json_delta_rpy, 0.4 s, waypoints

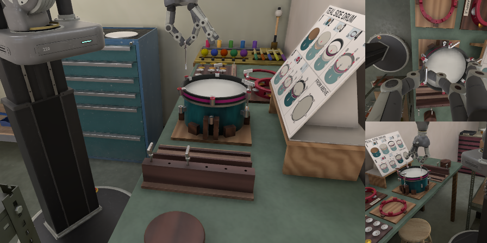R 319 382 282, 9 5 -99, 86 50 10, 2, tips 0 -14 175, 30 103 174, 0 11 177, -30 95 176. Base. Camera 954 -342 468, -59 65 -47, 75 66 -2

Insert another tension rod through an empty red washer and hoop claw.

{"arm": {"position": {"x": 0.6, "y": 1.3, "z": -12.2}, "rotation": {"roll": 0.0, "pitch": 0.0, "yaw": -0.5}, "grip": 0.00, "thumb": {"thumb_x": 0.0, "thumb_y": 13.0, "thumb_z": -5.4}, "index": {"index_x": 0.0, "index_y": 6.0, "index_z": -3.9}, "middle": {"middle_x": 0.0, "middle_y": -19.4, "middle_z": -9.1}, "ring": {"ring_x": 0.0, "ring_y": -0.1, "ring_z": 0.1}}, "base": {"forward": -0.1, "left": 0.0, "turn_left": 0.0}}
